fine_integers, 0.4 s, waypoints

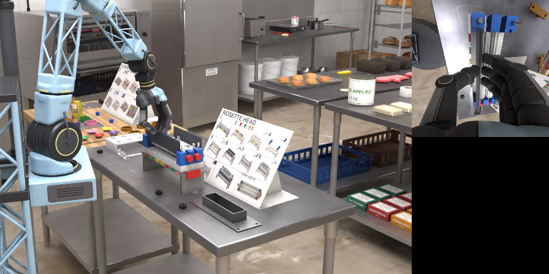R 459 293 207, 19 5 -98, 94 26 20, 0, tips 0 -13 175, 30 10 178, 0 10 178, -30 11 177. Base. Camera 20 -1886 841, 27 92 -29, 96 -28 0
45929,29324,20689,18202,23968,2317,0,0,-1254,17546,3034,1003,17768,0,1038,17814,-3034,1102,17749,0,0,0

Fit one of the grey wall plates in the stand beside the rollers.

45842,29383,17669,18159,23926,2332,0,0,646,16646,3034,7,17369,0,-163,17314,-3034,98,17347,3,2,3
